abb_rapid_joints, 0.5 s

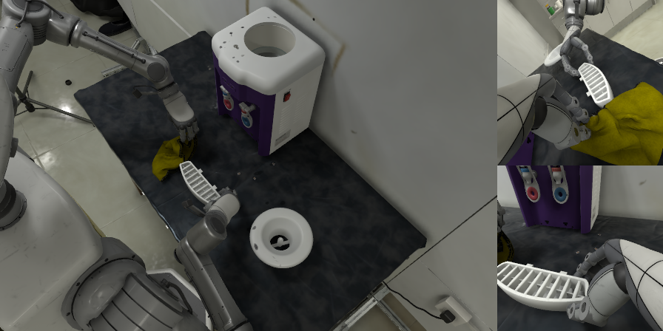R joints 8 33 -64 122 -17 -61 103, 442 -24 30, 11 56 -82, 98 -19 0, 39, tips 14 23 134, 25 77 136, 7 78 136, -12 71 131. L joints 70 62 -93 105 125 -38 -72, 534 190 80, -1 -8 -100, 20 98 -8, 0, tips 17 -39 135, 26 -54 136, 7 -55 137, -11 -51 131. Torso joints 757. Base. Camera 100 -424 1088, 41 32 -85, 64 -77 1
T_ROB_R: MoveAbsJ [8.3,32.9,-64.1,121.8,-16.7,-60.9,102.9], vmax, fine, tool0;
T_ROB_R: g_MoveTo 38.6;
T_ROB_R: Set_thumb [14.0,22.7,134.2];
T_ROB_R: Set_index [24.9,77.3,135.9];
T_ROB_R: Set_middle [7.3,77.7,135.7];
T_ROB_R: Set_ring [-11.7,71.1,131.2];
T_ROB_L: MoveAbsJ [70.2,61.8,-92.8,104.9,125.3,-38.2,-72.0], vmax, fine, tool0;
T_ROB_L: g_MoveTo 0.0;
T_ROB_L: Set_thumb [16.6,-39.0,134.6];
T_ROB_L: Set_index [26.4,-53.7,135.6];
T_ROB_L: Set_middle [7.3,-55.3,137.4];
T_ROB_L: Set_ring [-11.4,-51.0,131.2];
Set_torso [756.6];
Set_base [0.0,0.0,0.0];

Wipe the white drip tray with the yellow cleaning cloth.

T_ROB_R: MoveAbsJ [8.1,32.9,-64.1,121.5,-16.8,-60.6,103.0], vmax, fine, tool0;
T_ROB_R: g_MoveTo 23.7;
T_ROB_R: Set_thumb [14.0,40.6,130.2];
T_ROB_R: Set_index [23.1,67.2,133.9];
T_ROB_R: Set_middle [7.8,71.6,134.6];
T_ROB_L: MoveAbsJ [70.4,58.5,-96.0,102.9,122.7,-35.9,-70.4], vmax, fine, tool0;
T_ROB_L: Set_thumb [18.8,-57.9,128.3];
T_ROB_L: Set_index [21.7,-41.7,130.6];
T_ROB_L: Set_middle [6.1,-46.1,132.4];
T_ROB_L: Set_ring [-11.3,-50.9,131.7];
Set_torso [758.7];
Set_base [0.0,-0.1,0.0];
